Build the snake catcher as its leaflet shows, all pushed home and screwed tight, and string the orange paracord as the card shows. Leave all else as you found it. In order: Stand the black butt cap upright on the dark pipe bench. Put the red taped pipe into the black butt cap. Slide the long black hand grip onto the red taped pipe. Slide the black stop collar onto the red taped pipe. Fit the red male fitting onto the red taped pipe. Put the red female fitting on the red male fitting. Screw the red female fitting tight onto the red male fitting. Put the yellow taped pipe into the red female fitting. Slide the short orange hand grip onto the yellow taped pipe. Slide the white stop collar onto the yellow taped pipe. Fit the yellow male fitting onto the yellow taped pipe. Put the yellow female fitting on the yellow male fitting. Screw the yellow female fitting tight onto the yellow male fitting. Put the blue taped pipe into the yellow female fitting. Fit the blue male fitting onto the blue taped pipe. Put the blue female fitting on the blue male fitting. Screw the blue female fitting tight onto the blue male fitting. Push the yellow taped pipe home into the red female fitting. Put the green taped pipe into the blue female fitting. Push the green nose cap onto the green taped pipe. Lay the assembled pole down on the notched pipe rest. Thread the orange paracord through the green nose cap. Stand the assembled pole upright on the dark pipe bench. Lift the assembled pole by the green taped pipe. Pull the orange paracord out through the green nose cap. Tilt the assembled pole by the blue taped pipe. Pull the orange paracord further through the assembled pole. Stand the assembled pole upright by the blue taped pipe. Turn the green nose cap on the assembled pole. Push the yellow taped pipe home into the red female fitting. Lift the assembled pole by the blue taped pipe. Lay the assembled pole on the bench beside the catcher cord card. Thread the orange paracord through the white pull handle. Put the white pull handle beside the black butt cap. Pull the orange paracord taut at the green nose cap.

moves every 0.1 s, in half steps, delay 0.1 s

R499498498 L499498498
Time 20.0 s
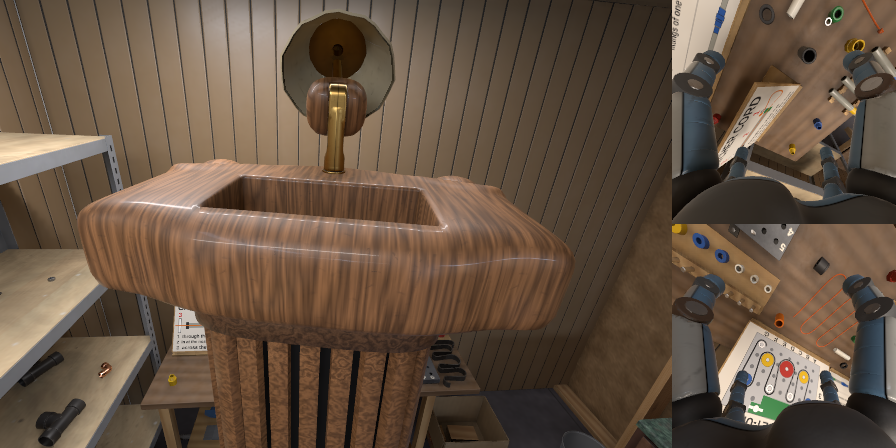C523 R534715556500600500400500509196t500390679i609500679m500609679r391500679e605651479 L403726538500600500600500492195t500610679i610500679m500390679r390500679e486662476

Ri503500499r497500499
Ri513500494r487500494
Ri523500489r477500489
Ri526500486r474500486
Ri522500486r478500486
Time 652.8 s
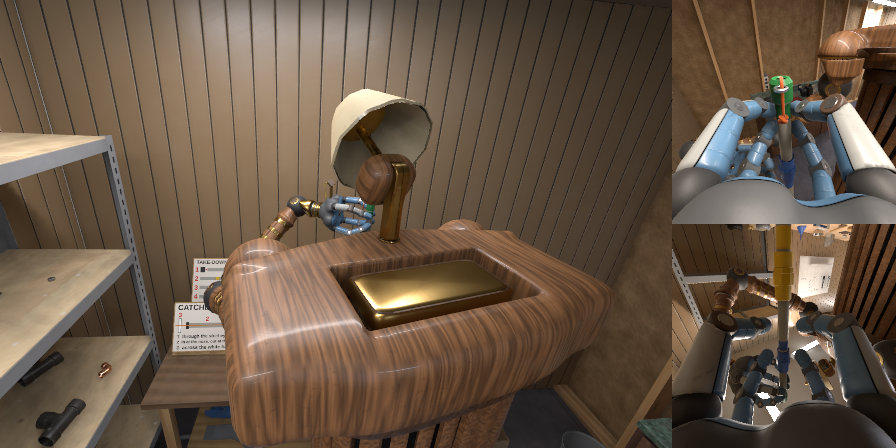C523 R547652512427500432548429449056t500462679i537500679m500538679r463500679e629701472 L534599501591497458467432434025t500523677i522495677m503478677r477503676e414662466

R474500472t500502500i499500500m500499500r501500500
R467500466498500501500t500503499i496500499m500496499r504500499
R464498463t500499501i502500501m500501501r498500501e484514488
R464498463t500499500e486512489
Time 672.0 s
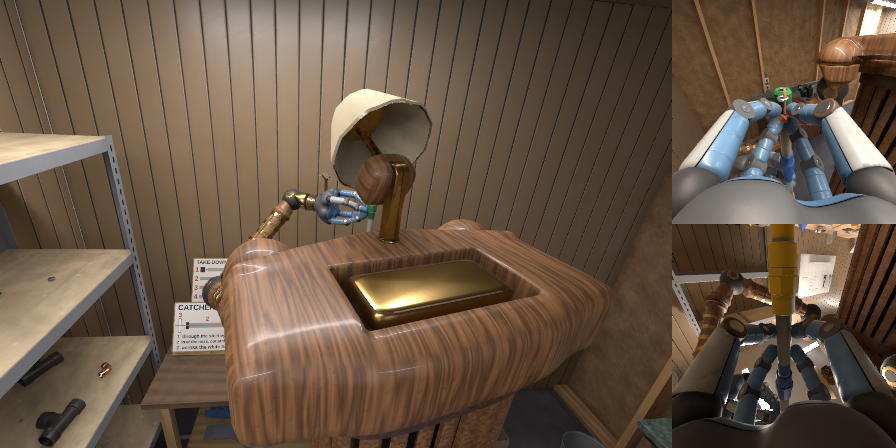C523 R535652501427499432549429449030t500475678i525500678m501524678r476499678e622707467 L529594504591497458467433434009t500518679i518499679m501489680r490501680e413658467

Lt500498500i498501500m498505499r504499498
Lt500495500i496500500
Lt500501500i501500500m498507501r502498499
Lt500501500i501500500m498509500
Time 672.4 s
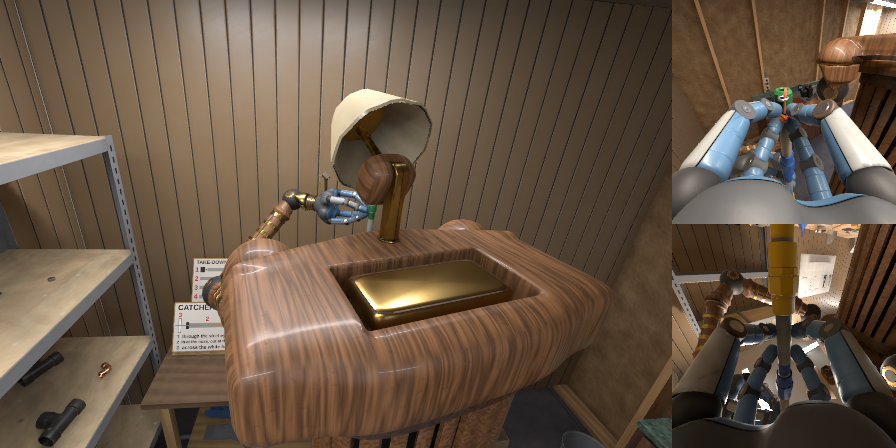C523 R535652501427499432549429449030t500475678i525500678m501524678r476499678e622707467 L529594504591497458467433434006t500516679i517500679m502490680r491502680e413658467

Rt501509495 Lt500496498i494500497m498509495r510498497
hold
hold
Lt500500499i501500500m498507498r508498498
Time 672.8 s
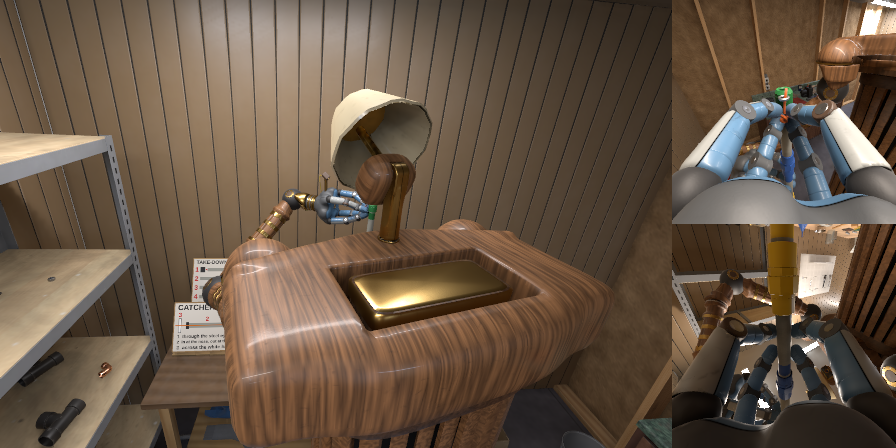C523 R535652501427499432549430449030t500475678i525500678m501524678r476499678e622707467 L529594504591497458467433434004t500516679i516500678m502492682r491502682e413658467

Rt501509496r510506495 Lt500497498i496500498m498509496r509498495
Rt501509496 Lt500499500i501500500m498506499r506498498
Rt501509496 Lt500498499i497500499m498507496r508498496
Rt501509495i487495493 Lt500496498i496500498m498509495r510498495
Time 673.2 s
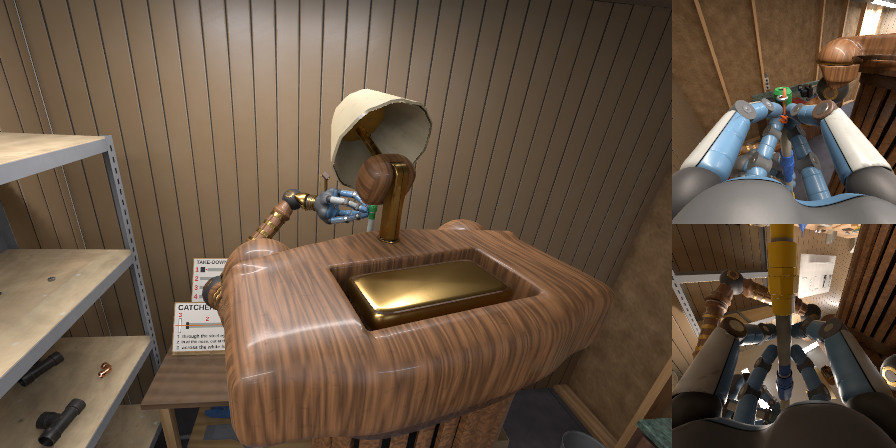C523 R535652501427499432549430449030t500475678i525500678m501524678r476499678e622707467 L529594504591497458467433434004t500516679i516500679m502492682r491502682e413658467

Rt501509495 Li495500498m498510495r511498495
Rt501509495
Rt501509496
Rt501509496
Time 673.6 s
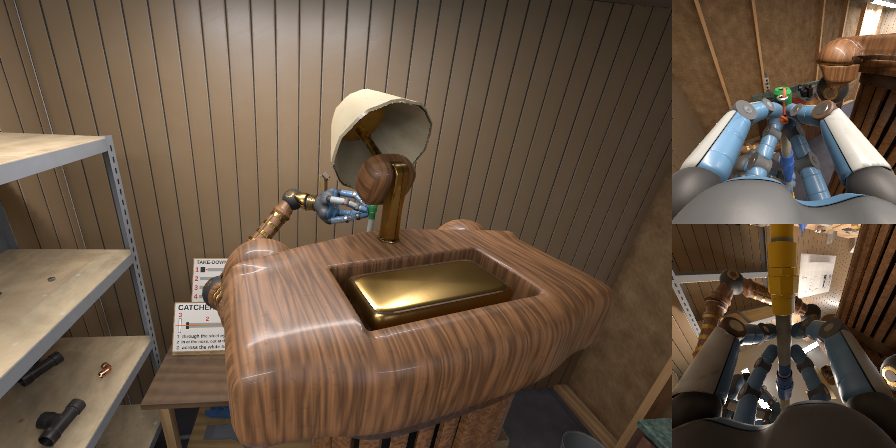C523 R535652501427499432549430449030t500475678i525500678m501524678r476499678e622707467 L529594504591497458467433434004t500515679i516501679m503492682r492502683e413658467

Rt501509496
Rt501509496
Rt501509496
Rt501509495
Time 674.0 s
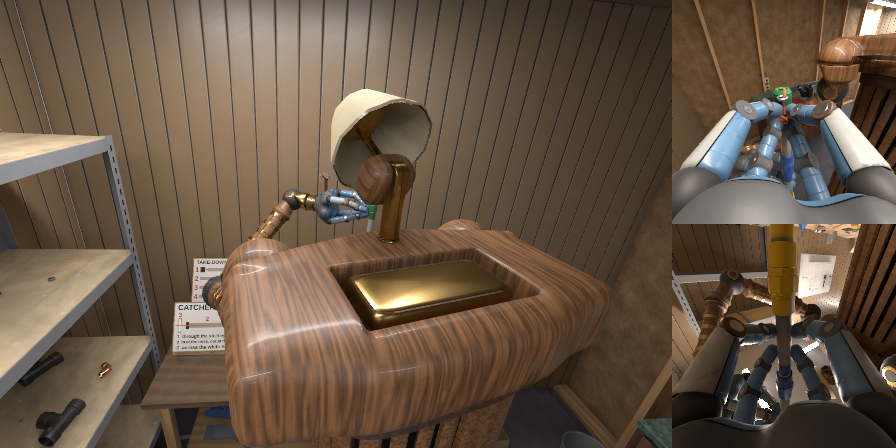C523 R535652501427499432549430449030t500475678i525500678m501524678r476499678e622707467 L529594504591497458467433434004t500515679i516501679m503492682r492502683e413658467

Rt501509495
Rt501509495
Rt501509496i487496494
Rt501509496
Rt501509496r510505495
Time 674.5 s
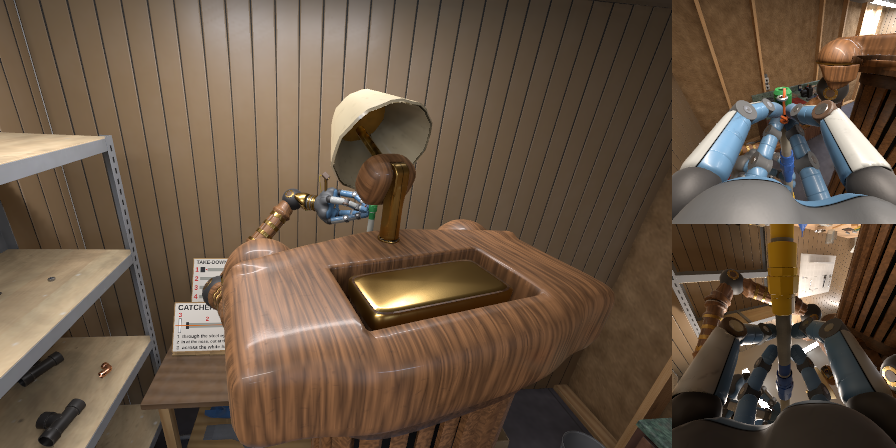C523 R535652501427499432549430449030t500475678i525500678m501524678r476499678e622707467 L529594504591497458467433434004t500515679i516501679m503492682r492502683e413658467

Rt501509495
Rt501509495
Rt501509495i487496493
Rt501509496
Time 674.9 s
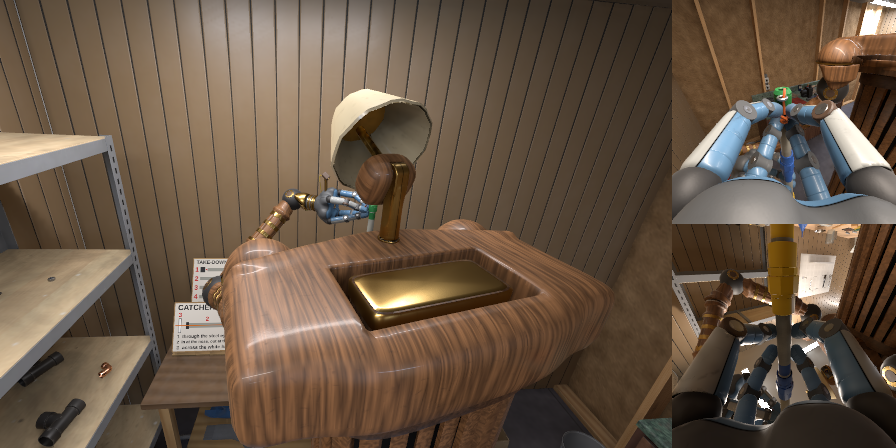C523 R535652501427499432549430449030t500475678i525500678m501524678r476499678e622707467 L529594504591497458467433434004t500515679i516501679m503492682r492502683e413658467

hold
hold
Rt501509495
Rt501509495
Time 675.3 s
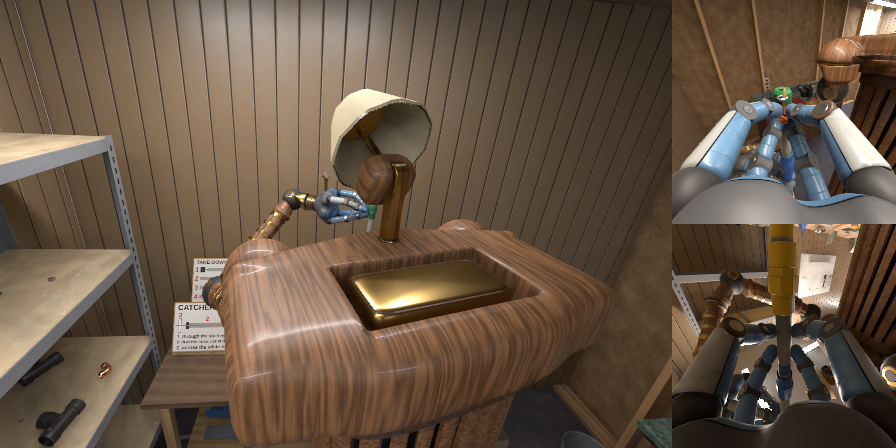C523 R535652501427499432549430449030t500475678i525500678m501524678r476499678e622707467 L529594504591497458467433434004t500515679i516501679m503492682r492502683e413658467

Rt501509495
Rt501509496 L496502495
L492504497i495499498m497510495
Rt501509496 L491508500t500496498r511498495
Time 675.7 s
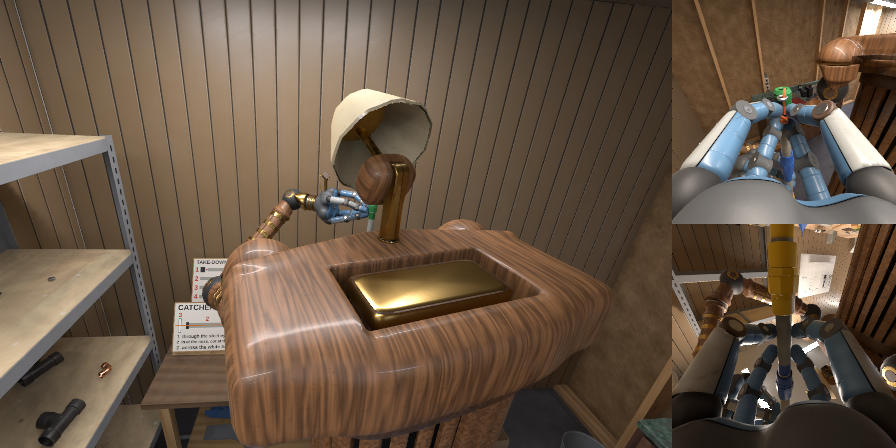C523 R535652501427499432549430449030t500475678i525500678m501524678r476499678e622707467 L529594504591497458467433434004t500515679i516501679m503492682r492502683e413658467

Rt501509495 L489512500
Rt501509495 L486516502e495506494
Rt501509496 L483520501e494508492
Rt501509496r511506495 L485522500i496499498e499512492
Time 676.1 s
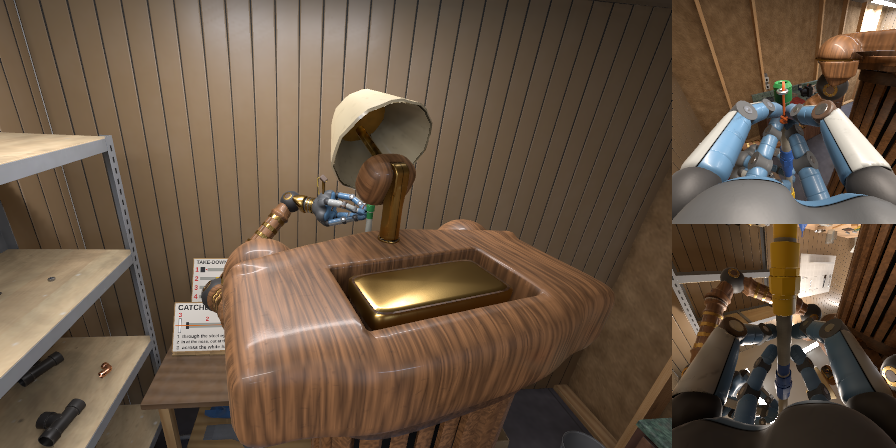C523 R535653501427499432549429449030t500475677i525500678m500524678r476499678e622707467 L527597505591497458467433434003t500515679i516501679m503492682r492503683e412660466

Rt501509496i487495494 L487524499e500514491
Rt501509496 L489526500r510498495e499512492
Rt501509496r511507495 L489526500
Rt501509496i487494494 L488524499
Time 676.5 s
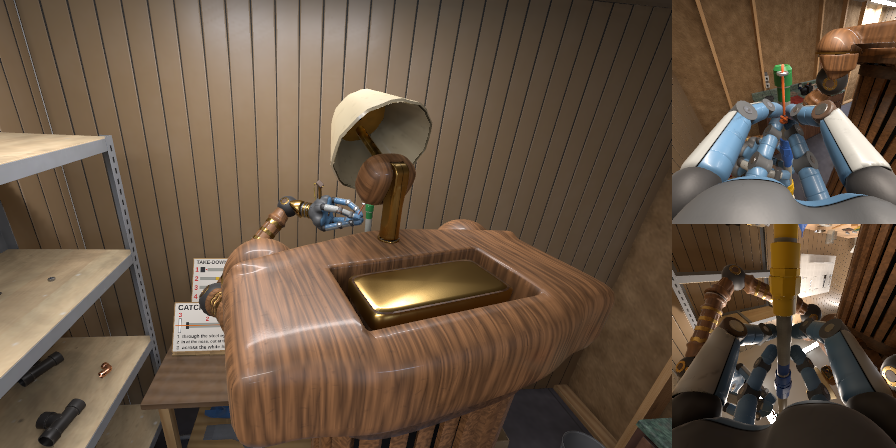C523 R535653501427499432549429449030t500475678i525500678m500524678r476499678e622707467 L524603506591497458467433434003t500515679i516501679m503492683r492502683e411663463

Rt501509496 L488524499
Rt501509495 L489526500
Rt501509495 L489524500
Rt501509495 L491522500
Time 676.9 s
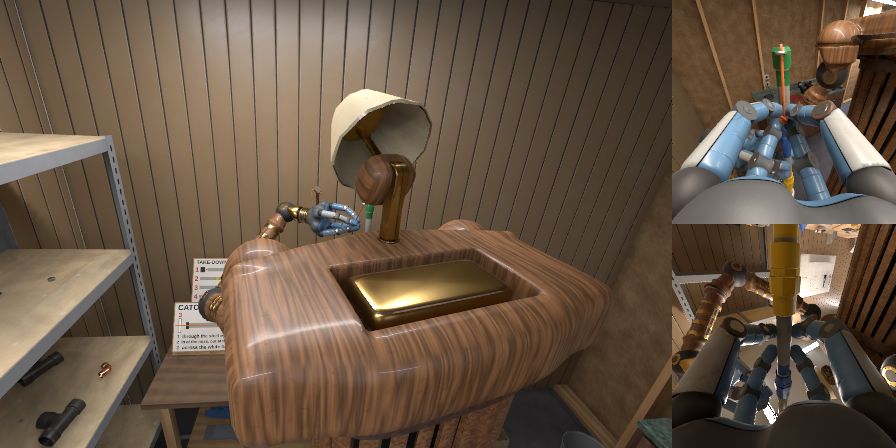C523 R535652501427499432549429449030t500475678i525500678m500524678r475499678e622707467 L522609507591497458467433434003t500515679i516501679m502492683r492502683e411667460

Rt501509496 L493518499
Rt501509496i487494493 L495512498
Rt501509496 L494508496
Rt501509495
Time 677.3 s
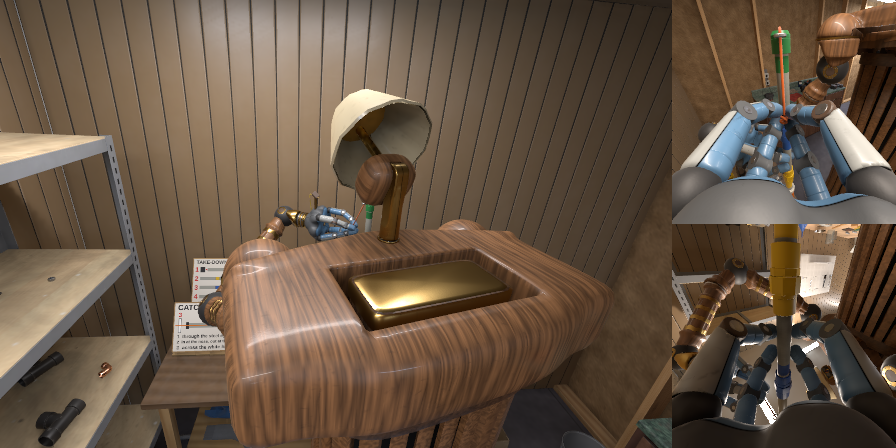C523 R535652501427499432549429449030t500475678i525500678m500524678r476499678e622707467 L520613508591497458467433434003t500515679i516501679m502492683r492502683e412669459

Rt501509496m494490496
Rt501509496
Rt501509496
Rt501509495r511508494
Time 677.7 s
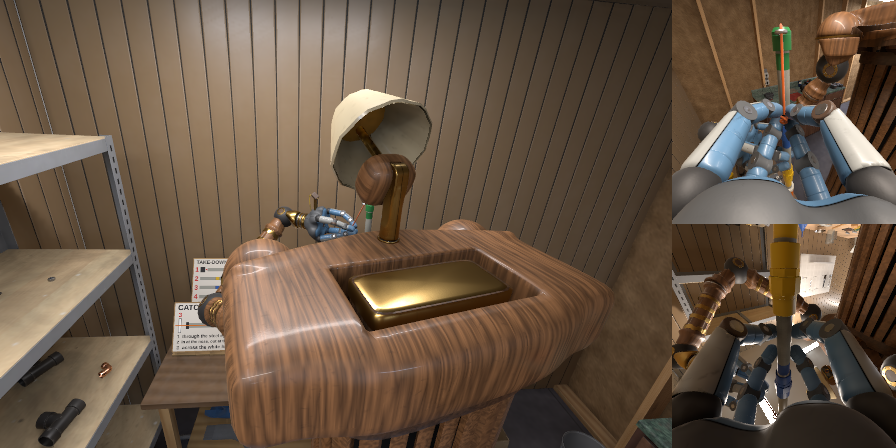C523 R535652501427499432549429449030t500475678i525500678m500524679r475499678e622707467 L520614508591497458467433434003t500515679i516501679m502492683r492502683e411669459

Rt501509496
Rt501509496
Rt501509496m493489495
Rt501509496
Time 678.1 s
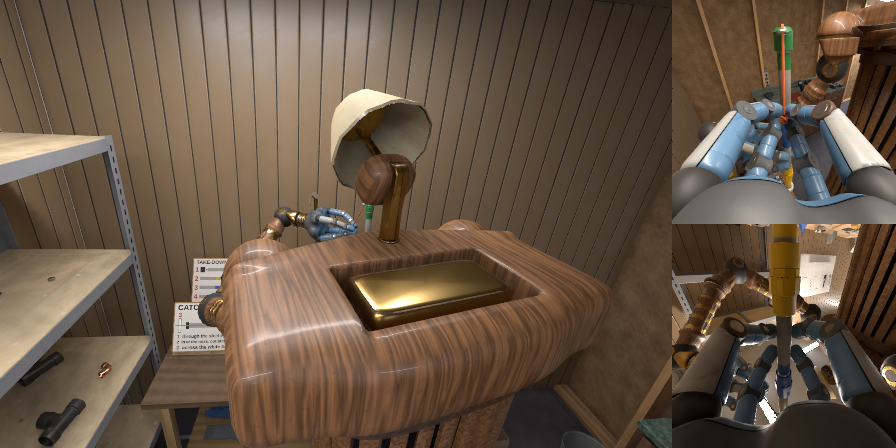C523 R535652501427499432549429449030t500475678i525500678m500525679r476499678e622707467 L520614508591497458467433434003t500515679i516501679m502492683r492502683e411669459

Rt501509496
Rt501509496
Rt501509496
Rt501509496
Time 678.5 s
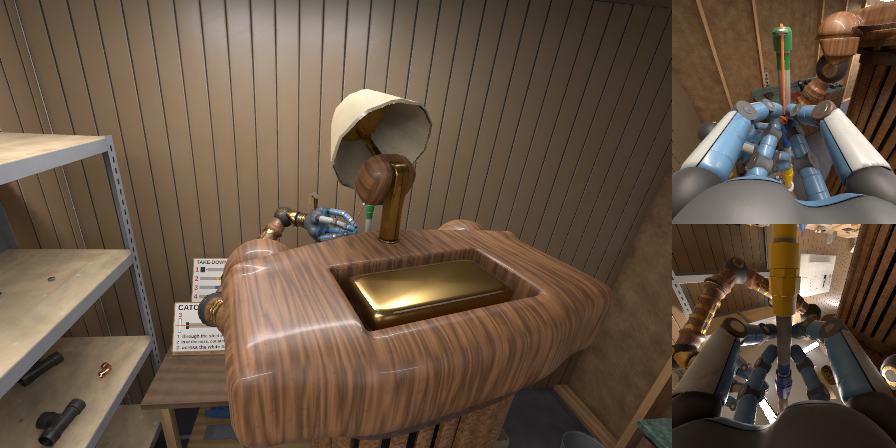C523 R535652501427499432549429449030t500475678i525500678m500525679r476499678e622707467 L520614508591497458467433434003t500515679i516501679m502492683r492502683e411669459

Rt501509496
Rt501509496
Rt501509495m493489494
Rt501509495
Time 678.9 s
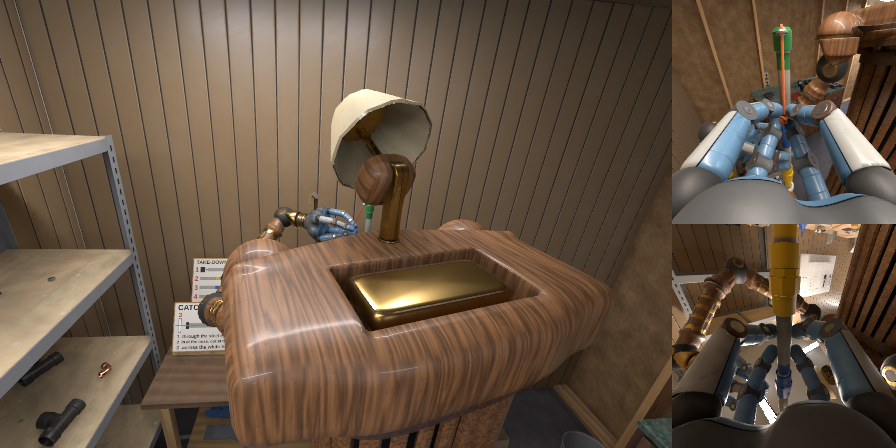C523 R535652501427499432549429449030t500475678i525500678m500525679r476499678e622707467 L520614508591497458467433434003t500515679i516501679m502492683r492502683e411669459

Rt501509495
Rt501509496
Rt501509496i487493494
Rt501509496
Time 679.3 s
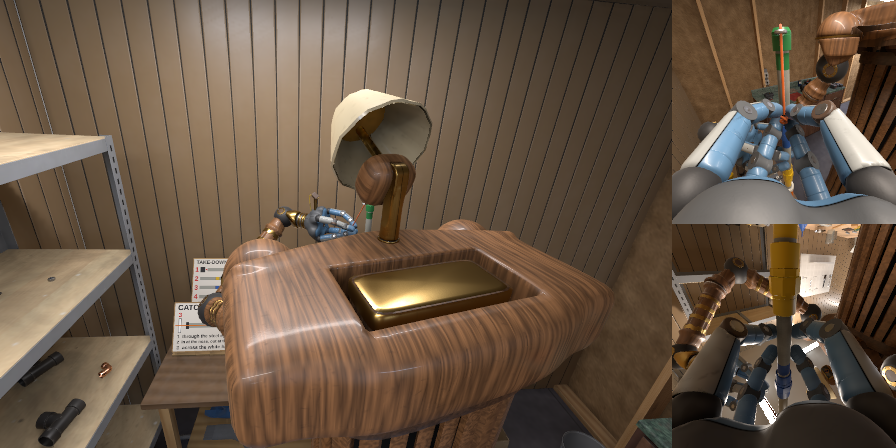C523 R535652501427499432549429449030t500475678i525500678m500524678r476499678e622707467 L520614508591497458467433434003t500515679i516501679m502492683r492502683e411669459

Rt501509495
Rt501509496
Rt501509495
hold
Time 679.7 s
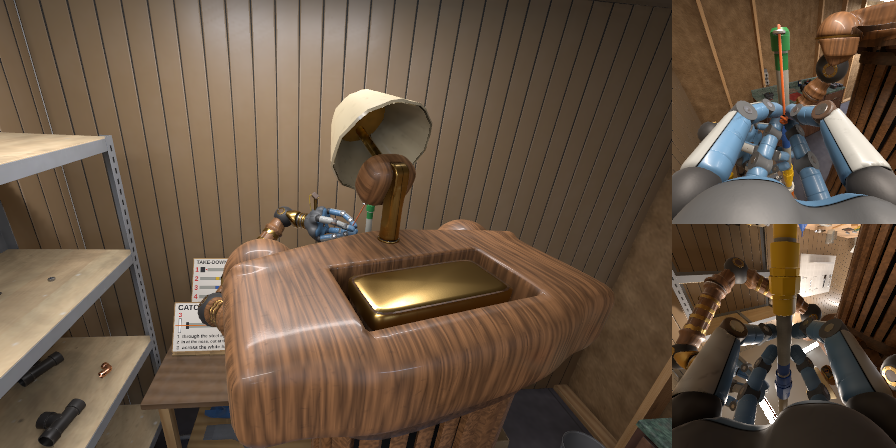C523 R535652501427499432549429449030t500475678i525500678m500524678r476499678e622707467 L520614508591497458467433434003t500515679i516501679m502492683r492502683e411669459

hold
hold
hold
hold
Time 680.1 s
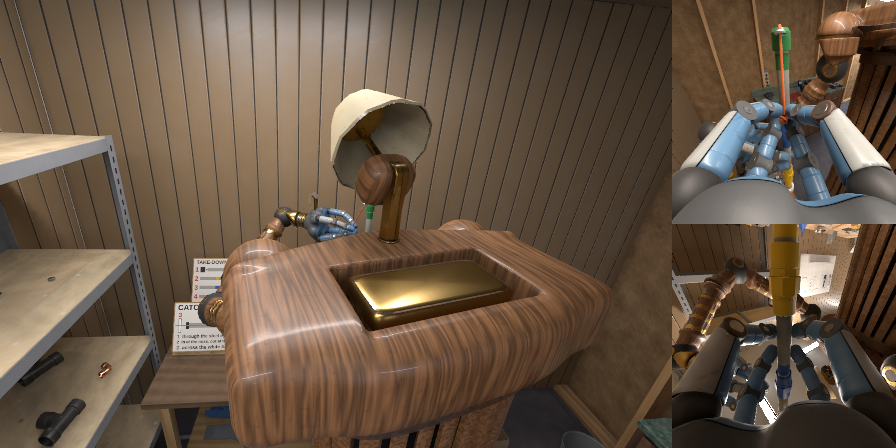C523 R535652501427499432549429449030t500475678i525500678m500524678r476499678e622707467 L520614508591497458467433434003t500515679i516501679m502492683r492502683e411669459

Rt501509496
Rt501509496
Rt501509496
Rt501509495r511508495
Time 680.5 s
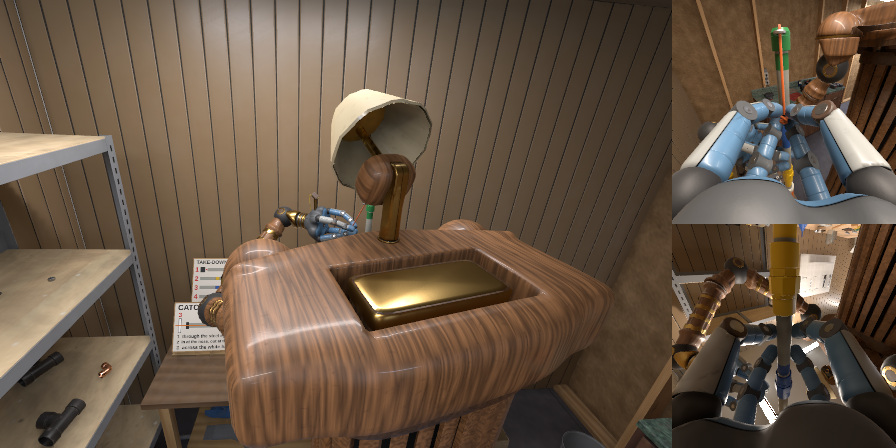C523 R535652501427499432549429449030t500475678i525500678m500524678r476499678e622707467 L520614508591497458467433434003t500515679i516501679m502492683r492502683e411669459

Rt501509495
Rt501509495
Rt501509496
Rt501509496
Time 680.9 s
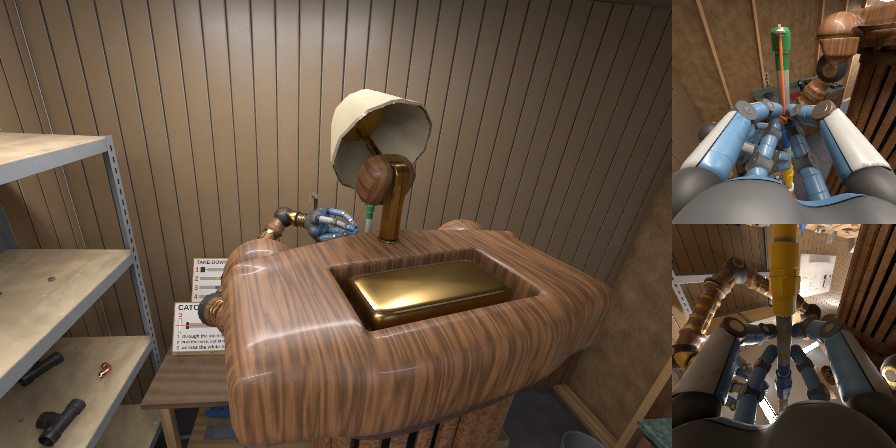C523 R535652501427499432549429449030t500475678i525500678m500524678r475499678e622707467 L520614508591497458467433434003t500515679i516501679m502492683r492502683e411669459

hold
hold
hold
hold
